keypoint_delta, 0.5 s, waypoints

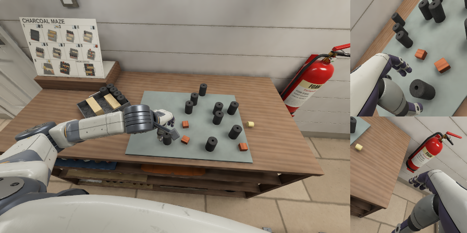R 569 338 121, 0 100 0, 21 0 98, 96, tips 15 -12 123, 21 106 124, 4 106 125, -13 107 122, -28 104 102. L -39 494 309, -1 100 0, -46 0 -89, 66, tips 15 -6 125, 23 -87 126, 7 -87 125, -10 -41 66, -22 -39 59. Base. Head 12 52. Camera 600, 0 79 61, 100 0 0

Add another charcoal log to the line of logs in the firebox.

R500499500 L502506498506500512494500488t500489500i500510500m500512500r500500500l500500500 B500500500
